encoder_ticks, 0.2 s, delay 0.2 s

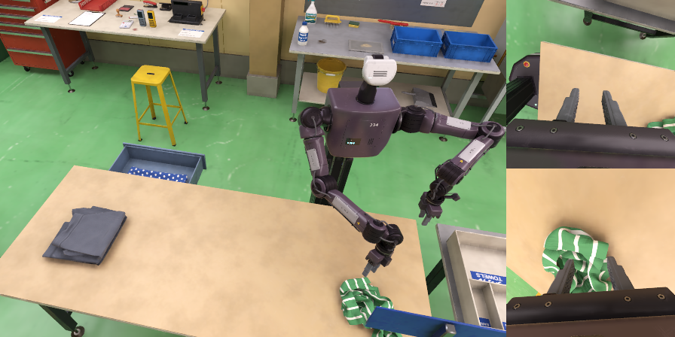R joints 44 -9 -35 55 -52 -93 53, 590 11 895, 25 -25 -94, -48 81 -34, 49. L joints 99 69 -106 124 -80 -5 49, 388 280 981, 5 0 -100, 99 -9 5, 35. Torso joints 795. Base. Camera 1268 -504 2217, -70 2 -72, 2 100 1
2547,1947,1644,2672,1462,993,2650,49,3172,2838,838,3461,1141,1994,2607,35,795,0,0,2048

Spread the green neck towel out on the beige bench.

2576,1950,1479,2632,1591,1027,2749,54,3172,2837,838,3461,1141,1994,2608,35,795,0,0,2048
